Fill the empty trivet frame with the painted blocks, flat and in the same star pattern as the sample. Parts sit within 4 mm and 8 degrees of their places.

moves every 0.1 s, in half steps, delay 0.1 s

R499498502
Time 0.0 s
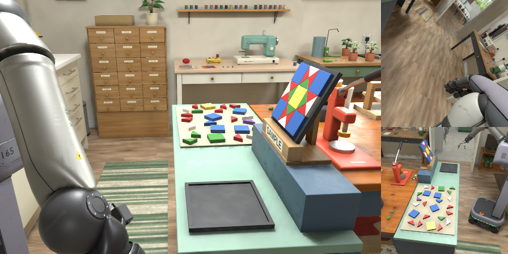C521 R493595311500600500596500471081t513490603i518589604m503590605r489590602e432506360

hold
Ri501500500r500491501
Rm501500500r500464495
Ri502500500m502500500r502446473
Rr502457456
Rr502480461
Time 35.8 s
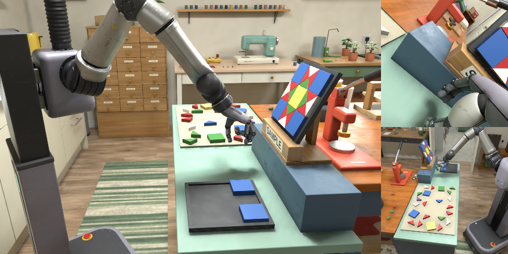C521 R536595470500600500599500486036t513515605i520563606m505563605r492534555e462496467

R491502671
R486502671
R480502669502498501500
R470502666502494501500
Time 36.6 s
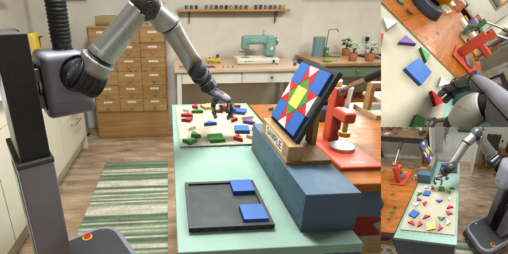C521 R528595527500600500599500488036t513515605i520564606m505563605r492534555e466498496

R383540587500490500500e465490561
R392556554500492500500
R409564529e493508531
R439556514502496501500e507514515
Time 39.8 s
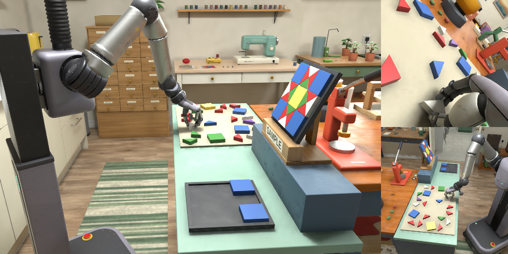C521 R501610544500600500600500496018t513524604i520553605m505555605r492534551e462502514

R507444473497520501500
R511442452497532501500
R516454428499548502500r500501498
R522472408500560500500e495476441
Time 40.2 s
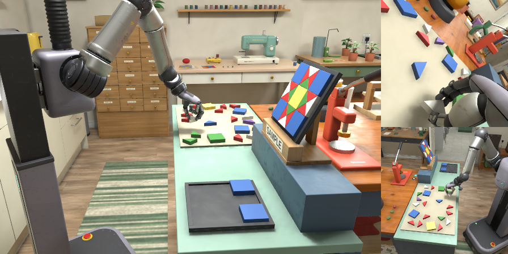C521 R503599537500600500598500479018t513524604i520553605m505555605r492534549e458495507

R525488393500570500500e506486446
R525498386498574499500e512492448
R524500385498576499500r500501499
R525502383497576501500
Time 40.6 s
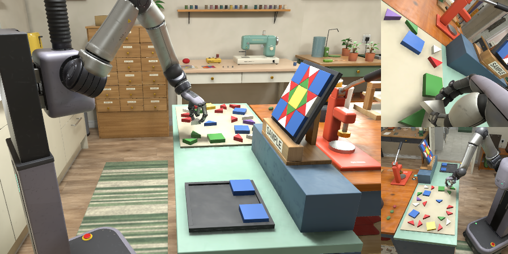C521 R506598520500600501584500445018t513524604i520553605m505555605r492535547e459493502

R525502383499576502500
R525502383499576502500e524508441
R524502385498576499500e526510438
R524502385498576499500
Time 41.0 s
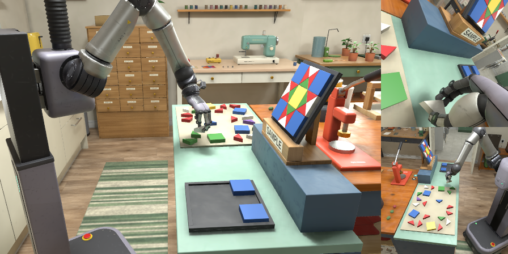C521 R510598499500600501551501414018t513524604i520553605m505555605r492536547e462494495

R524502392498572499500
R520502404497564501500
R518502425497550501500
R512502448498534499500e514514459
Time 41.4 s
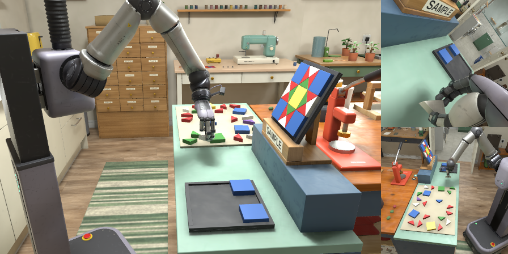C521 R514598481500600500512500401018t513524604i520553605m505555605r492536547e466496487

R507502469500520500500e508510464
R505502486500510500500
hold
hold
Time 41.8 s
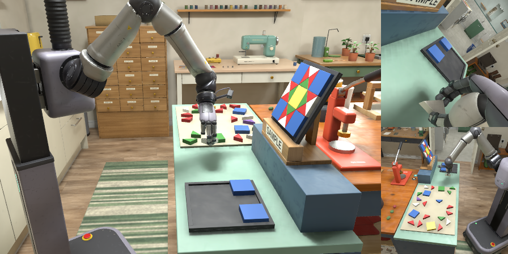C521 R515598475500600500500500400018t513524604i520553605m505555605r492536547e468498483

hold
B502496500
B509486500
B518473500
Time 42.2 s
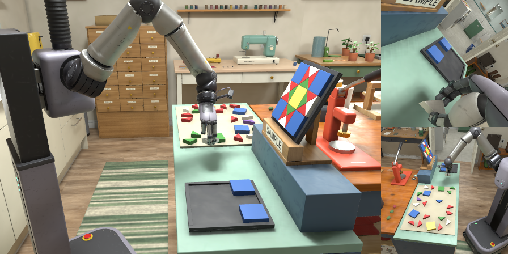C521 R516597474500600500500500400018t513524604i520553605m505555605r492536547e468498483

B524465500
R498502503 B523465501
B516474501
B507488501
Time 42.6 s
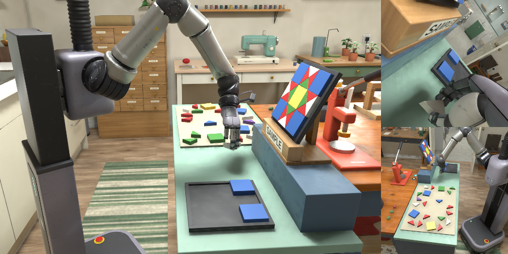C521 R534599468499600500500500400018t513524604i520553605m505555605r492536547e482497478

hold
Rt502510498m500494498
hold
hold
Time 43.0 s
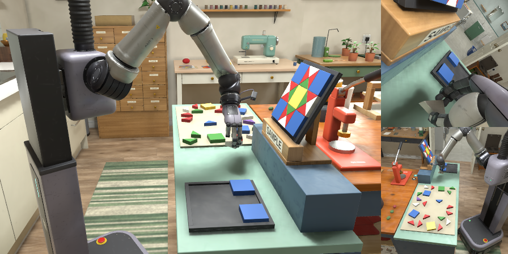C521 R534597468500600500500500400018t513523604i520553605m505554605r492536547e485497477

hold
hold
hold
R490500493500506500500
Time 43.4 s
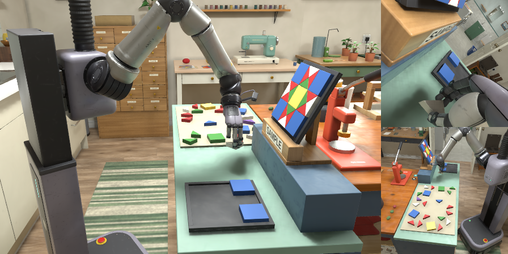C521 R534598468500600500500500400018t514523605i520553605m505554605r492536547e485497477

R484502481500514500500
R470502462503528499500
R457500446506544499500
R448500427506560499500e497502459
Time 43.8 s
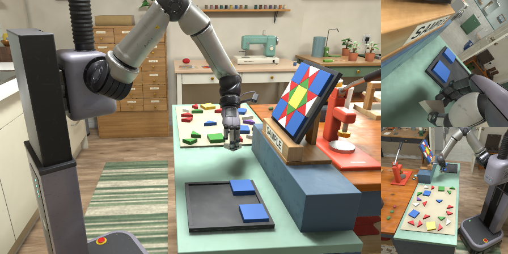C521 R530598462500600501486501401018t514523605i520553605m505554605r492536547e484496474

R444500412507572497500e500502476
R452500404507578497500t500511497e508508489
R465500403506580495500e520518485
R485500402506582495500e532534464
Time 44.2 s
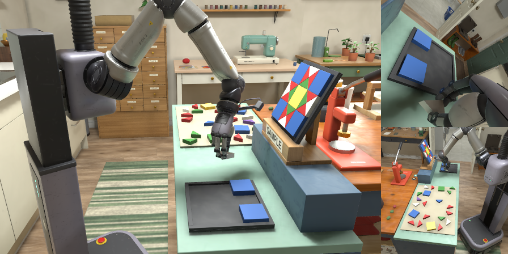C521 R523598449502600505450505414018t514523605i520553605m505554605r492536547e482495473

R504500403505582493500e545548453
R525500405505582493500e553562437
R541502409503580492500e557578425
R555508414503578492500e558594413
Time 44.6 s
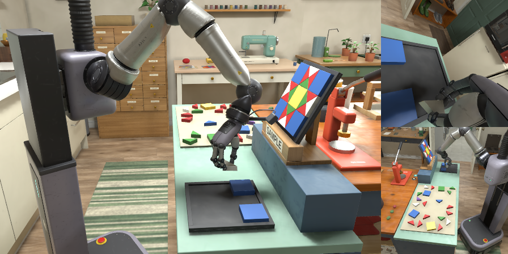C521 R526598430510599505412511453018t513523605i520553605m505554605r492536547e488501466

R562518421502572494500e559612412
R556532437502560494500
R544542455501546496500
R525540474498530496500
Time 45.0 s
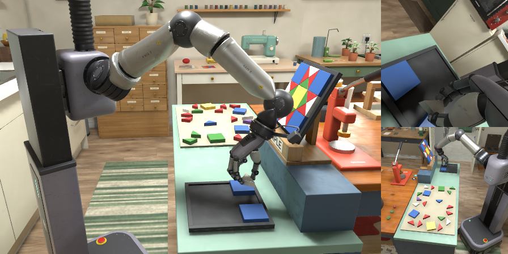C521 R536602417514599502402514490018t513523605i520553605m505554605r492536547e496515455

R511530488499516497500
hold
hold
hold
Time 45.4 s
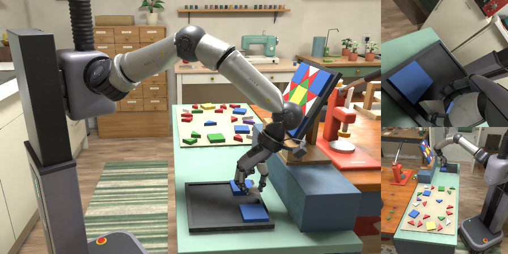C521 R538606415515599501401515497018t513523605i520553605m505554605r492536547e497520453

hold
hold
hold
R491500506
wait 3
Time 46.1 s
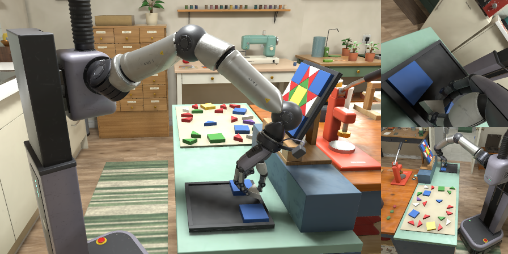C521 R538606415515599501401515497018t513523605i520553605m505554605r492536547e497519453

hold
R497502508500498500500
R500504507500494500500
R502508508500492500500
R499510509
R495512507
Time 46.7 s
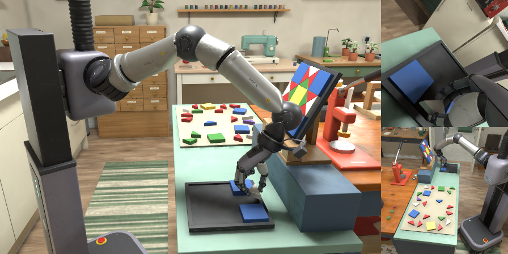C521 R539606415515599501401515494018t513523605i520553605m505554605r492536547e497520453

R494514505
R494514505
R495512507
R495512507
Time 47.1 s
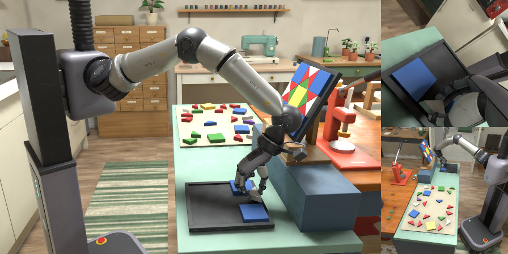C521 R539609415515599501401515493018t513523605i520553605m505554605r492536547e498521453

R494512505
R494510505
hold
hold
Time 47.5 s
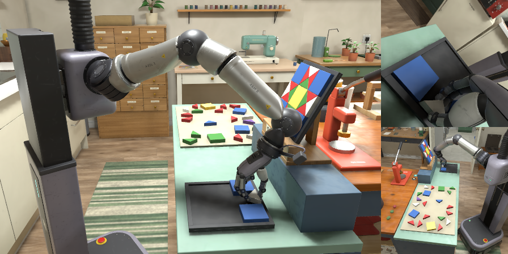C521 R539611415515599501401515493018t513523605i520553605m505554605r492536547e498522453

hold
Rt499509498i499496500m500496499
Rt500503500i500499500m500499500
Rt500499500i500501500m500501500
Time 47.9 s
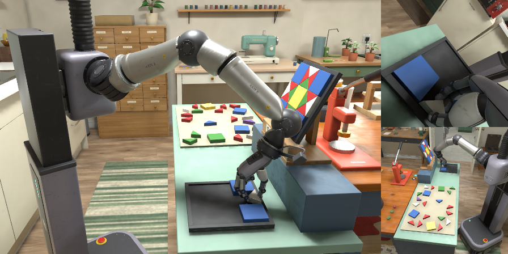C521 R539611415515599501401515493019t513523605i520554606m505555605r492536547e498522453

R495498507t501498500i500502500m500502500
R495490507t501497500i500503500m500503500
R494478508500498500500t500496500i500504500m500504500
R490464518500492500500t500494500i500507500m500506500r500499504
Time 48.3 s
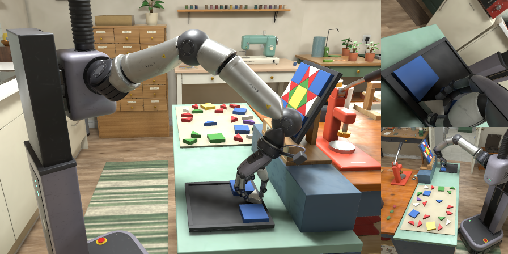C521 R539610415515599501401515493024t514520605i520556606m505557605r492536547e498522453

R484452530500486500500t499496500m500505500
R474450555499472502500r500500505e485460521
R463454581499458502500r500499505e479446537
R452470611498440503500e474440555
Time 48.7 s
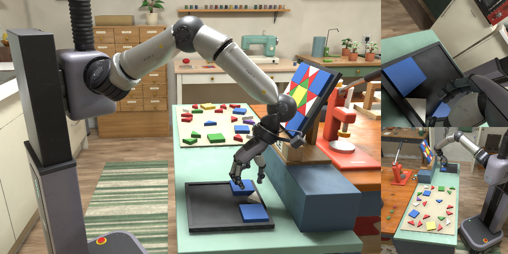C521 R535601422515599503403515480034t513516605i520563606m505563605r492535552e494511459

R445484632498428503500r500499503e472442568
R441496644499422504500e472450575
R443500648499420504500e471458577
R448502649499418504500e471468577
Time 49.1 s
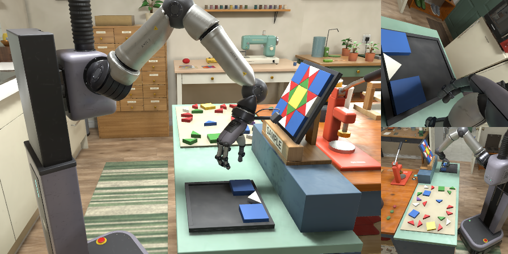C521 R527599443511599507418513445035t513516605i520563606m505563605r492534555e488501471

R455500649498418503500e469476576
R462500649498418503500e470484572
R469500649496420502500e471490570
R477502649496420502500e474498565
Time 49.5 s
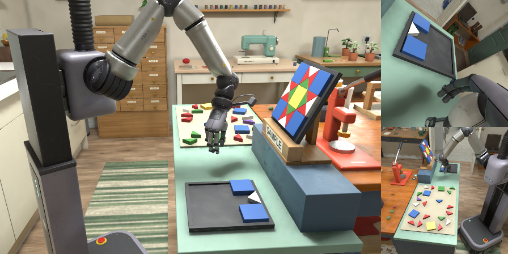C521 R520599468505599509453510412035t513516605i520563606m505563605r492534555e480494488

R487502649496418502500
R497502649496418502500
R507500648496418502500
R515500647497420501500e490516542
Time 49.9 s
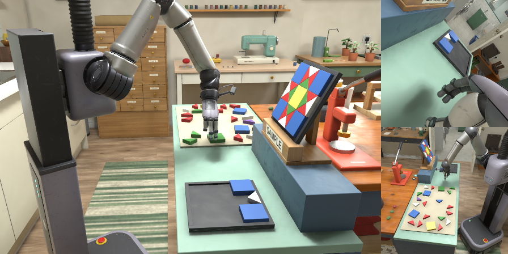C521 R518599493500600507500507400035t513516605i520563606m505563605r492534555e473493502

R525500646497420501500e498518535
R533502645498420499500e507522532
R542502646498418499500e514526529
R549502646498418496500e519530525
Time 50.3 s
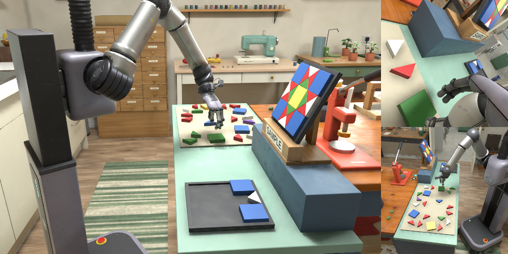C521 R524599521497600503552505414035t513516605i520563606m505563605r492534555e470498514

R557502646498418496500
R563502644498418496500
R569502643499418497500
R572510635501422496500
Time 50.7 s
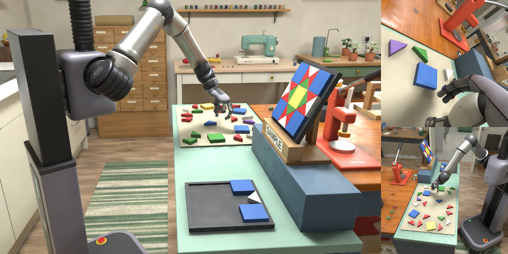C521 R532600542497600501583503444035t513516605i520563606m505563605r492534555e472503519

R570520627501426496500e560560505
R561536605501438496500e558566504
R549544580501452496500e552564502
R532542549501470496500e539548500
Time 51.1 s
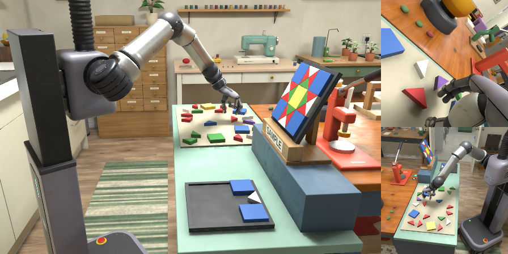C521 R544603563498600499598502482035t513516605i520563606m505563605r492534555e479513522

R518532527
R508520510501494498500
hold
R500504500
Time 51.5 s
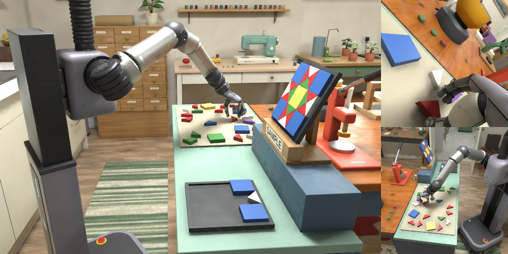C521 R547609568500600499600500492035t513516605i520563606m505563605r492534555e483521524

hold
hold
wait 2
R502512501t500505500i500495500m500496500
R502520501t500506500i500494500m500495500
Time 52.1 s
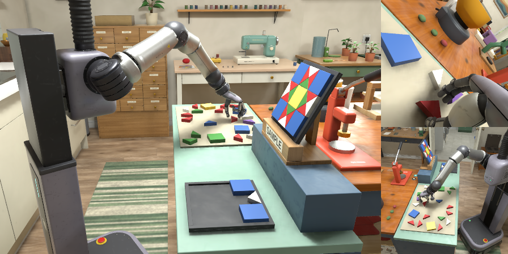C521 R547609568500600500600500492034t513516605i520562606m505563605r492534555e483521525

R502520501t500506500i500494500m500495500
Rt500506500i500494500m500495500
R499504502t500505500i500494500m500495500
Rt500503500i500493500m500495500
